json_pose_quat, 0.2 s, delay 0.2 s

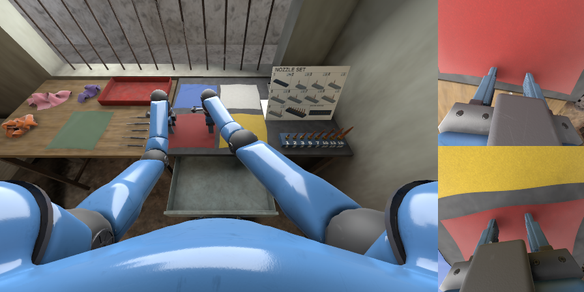R 660 47 860, 0 0 -100, -100 -3 0, 50. L 654 281 860, 0 0 -100, -100 -3 0, 50. Base. Head 0 58. Camera 100 0 1547, 53 0 -85, 0 -100 0
{"right": {"position": [0.660, 0.047, 0.860], "rotation": [0.003, 0.716, -0.698, 0.000], "gripper": 0.050}, "left": {"position": [0.654, 0.281, 0.860], "rotation": [0.000, -0.716, 0.698, 0.003], "gripper": 0.050}, "base": [0.000, 0.000, 0.000], "head": [0.000, 1.013]}

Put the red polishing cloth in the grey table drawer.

{"right": {"position": [0.660, 0.047, 0.855]}, "left": {"position": [0.654, 0.281, 0.856]}}
